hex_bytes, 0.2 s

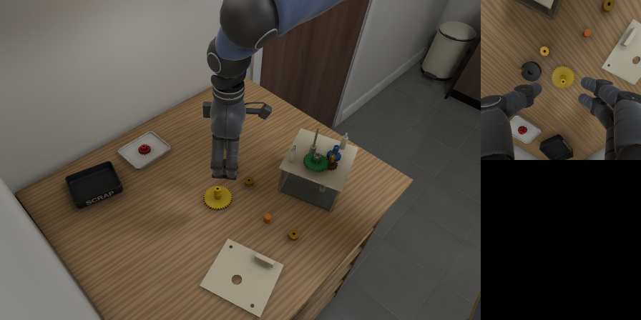R -12 602 548, -1 100 0, -8 0 -100, 62, tips 0 -43 176, 15 42 178, -15 41 178. Base. Camera 754, 2 74 67, 100 -3 0

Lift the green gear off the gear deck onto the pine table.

9857B067B7FB809924982800800800800800800800800800800800800
